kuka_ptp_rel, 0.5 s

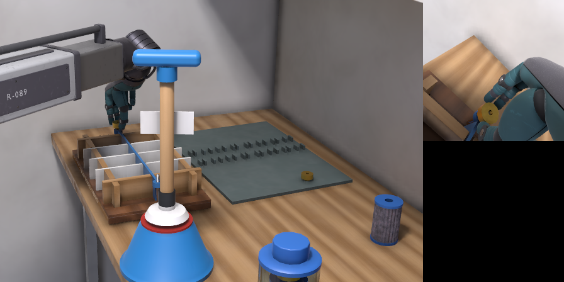R joints -37 89 114 33 -74 -69, 488 464 92, 1 -1 -100, -20 98 -1, 26, tips 15 27 122, 24 68 123, 6 68 123, -9 31 79, -18 32 70. Torso joints 622. Base. Camera 179 -1125 683, 30 88 -37, 95 -32 2

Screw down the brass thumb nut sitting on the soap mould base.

PTP_REL {A1 0.26, A2 -0.01, A3 12.6, A4 1.13, A5 -4.07, A6 -6.01}
GRIP(6.9)
SET_thumb({thumb_x 0.4, thumb_y 6.9, thumb_z -2.7})
SET_index({index_x -0.2, index_y -4.7, index_z -1.2})
SET_middle({middle_x 0.0, middle_y -4.2, middle_z -1.5})
SET_ring({ring_x 0.6, ring_y -0.3, ring_z -2.0})
SET_little({little_x 0.3, little_y -0.6, little_z -1.3})
